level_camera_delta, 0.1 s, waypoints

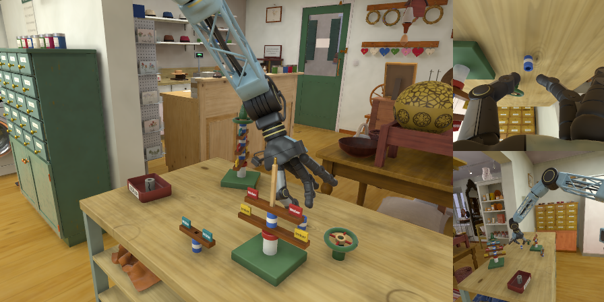R 194 361 689, 37 87 -32, 70 -4 71, 31, tips 0 -29 176, 30 124 157, 0 26 178, -30 123 159. Camera 431, 0 31 95, 100 -1 0

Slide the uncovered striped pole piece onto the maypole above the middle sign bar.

R500505500500500500501t500499500i500500500m500500500r500503497
